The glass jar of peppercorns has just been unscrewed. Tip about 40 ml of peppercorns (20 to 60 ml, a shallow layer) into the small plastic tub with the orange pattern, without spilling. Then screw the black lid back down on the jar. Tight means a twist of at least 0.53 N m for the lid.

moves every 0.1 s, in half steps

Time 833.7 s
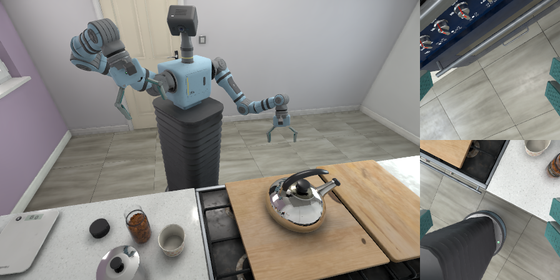C538 R450573392539591485423523441120e387545438 L602660462511591460410526534120e557637520

hold
R500494500 L500494500
R500482500e500482500 L500482500e500482500
R500464502e498466498 L500466500e500464500
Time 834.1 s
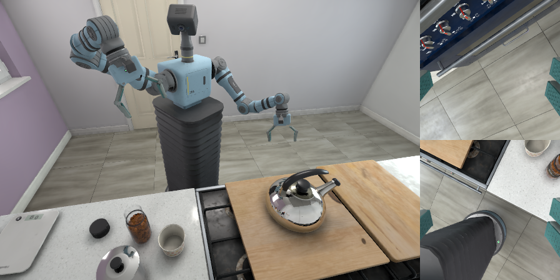C538 R450572392539591485423523441120e388544438 L602659462511591460410526534120e558636520

R500450502e500452500 L500450500e500452500
R500448502e505448503 L498448502e502454500
R500454500e502454502 L500454502e502456500
R500460500e500460498 L500460500e500458500
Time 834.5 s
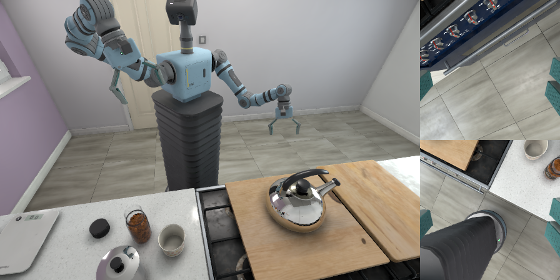C538 R450560392539591485423523441120e388532439 L602646462511591460410526534120e558626520

R500466500e497466496 L500466500e498462500
R500474498e493474493 L500474500e496466503
R500488500e493490493 L500490500e496482503
hold
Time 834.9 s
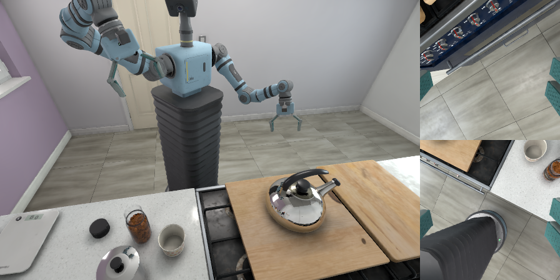C538 R450555392539591485423523441120e387527438 L602642462511591460410526534120e557619520

hold
R500500500
hold
hold
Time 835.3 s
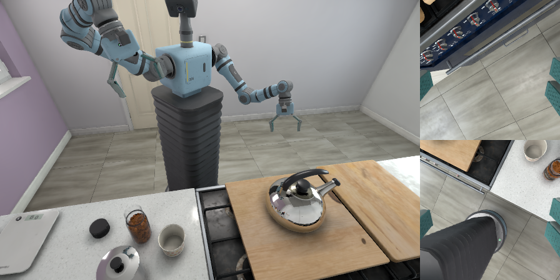C538 R450555392539591485423523441120e387527438 L602642462511591460410526534120e557619521

R506502497500498498500
R521510489497494494500
R539520478494490489500
R560530467493486483500
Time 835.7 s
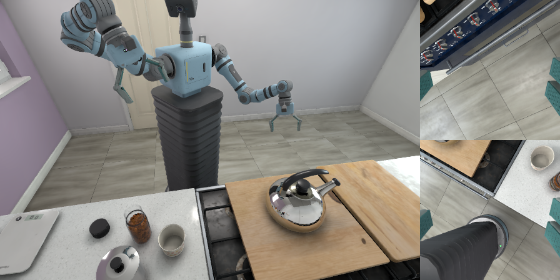C538 R454558389543589485427526437120e388528435 L602642462511591460410526534120e557619520

R577538459490482475500
R590548453488480469500
R596556452485482464500
R596560452482488458500
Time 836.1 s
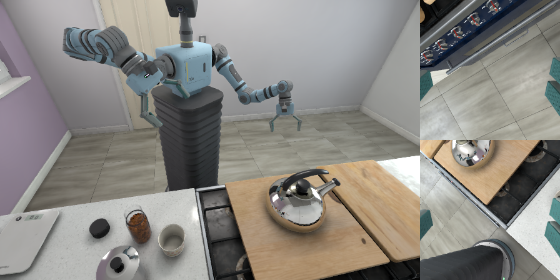C538 R476571378566574487445535424120e392533426 L602642462511591460410526534120e557619520

R594566448479492454500
R581570446477500453500
R561572445473510453500
R538578442471520456500
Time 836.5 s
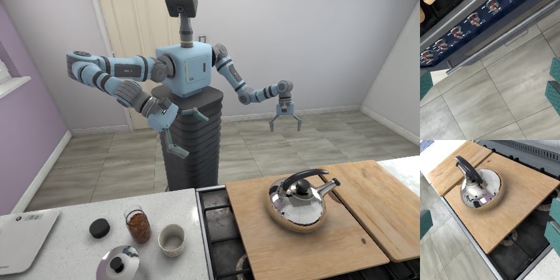C538 R492587367586545475456537418120e394549417 L602642462511591460410526534120e557619520

R508580442470532462500
R476584445472540472500e491578495
R444588449471548480500e489568506
R415592456473556492500e484560512
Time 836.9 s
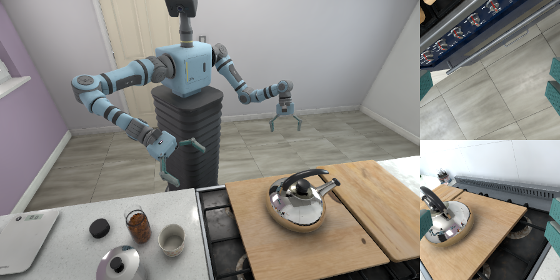C538 R484606355579520442439530427120e391568416 L602642462511591460410526534120e557619521

R391588469476560499500e481554521
R377580485481560509500e479542525
R368570499484558516500
R366562509487554520500
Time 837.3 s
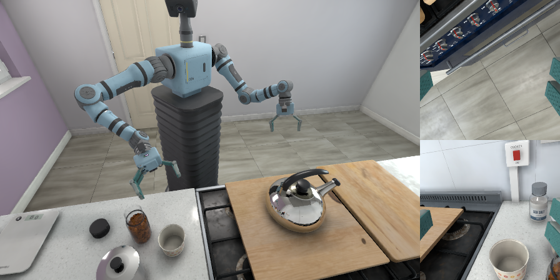C538 R461621353551513415414518451120e386579421 L602642462511591460410526534120e557619520

R379548517489546520500
R396536521493540519500
R420524520496532515500
R445514514495522511500
